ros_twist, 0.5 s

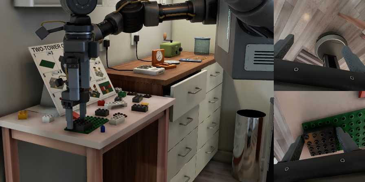R 617 -57 26, 0 0 -100, -33 -94 0, 73. L 515 321 239, 0 0 -100, 0 -100 0, 110. Base. Camera 327 1155 441, 6 -97 -24, -100 -7 1

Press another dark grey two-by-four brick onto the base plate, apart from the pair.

right_twist: {linear: {x: -0.018, y: -0.036, z: 0.087}, angular: {x: 0.00, y: 0.00, z: 0.20}}
right_gripper: {position: 0.073}
left_twist: {linear: {x: 0.000, y: 0.000, z: 0.000}, angular: {x: 0.00, y: 0.00, z: 0.00}}
left_gripper: {position: 0.110}
cmd_vel: {linear: {x: 0.000, y: 0.000}, angular: {z: 0.000}}
